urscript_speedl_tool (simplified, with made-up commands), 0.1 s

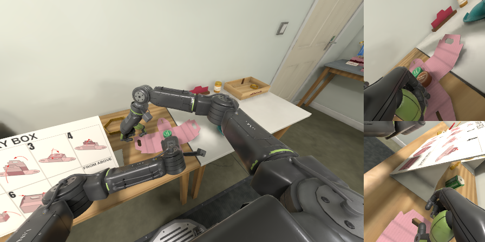R -210 450 359, 12 99 6, -90 13 -42, 17, tips 17 24 106, 17 69 107, 7 43 74, -10 40 66, -22 39 60. L -37 522 346, -3 97 25, 20 25 -95, 0, tips 21 -44 80, 17 -48 125, 6 -44 74, -10 -40 66, -22 -39 59. Base. Head -24 43. Camera 546, 0 68 73, 100 0 0

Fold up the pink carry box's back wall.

right: speedl(in_tool([0.015, 0.001, -0.016, 0.65, 0.03, 0.01]), a=5)
right: rq_move(210)
right: set_thumb([0.000, 0.000, 0.000])
right: set_index([0.000, 0.000, 0.000])
right: set_middle([0.000, 0.000, 0.000])
right: set_ring([0.000, 0.000, 0.000])
right: set_little([0.000, 0.000, 0.000])
left: speedl(in_tool([0.003, 0.005, 0.014, -0.05, -0.02, 0.01]), a=5)
left: rq_move(255)
left: set_thumb([0.000, 0.000, 0.000])
left: set_index([0.000, 0.000, 0.000])
left: set_middle([0.000, 0.000, 0.000])
left: set_ring([0.000, 0.000, 0.000])
left: set_little([0.000, 0.000, 0.000])
set_base([0.000, 0.000, 0.00])
set_head([0.00, 0.00])
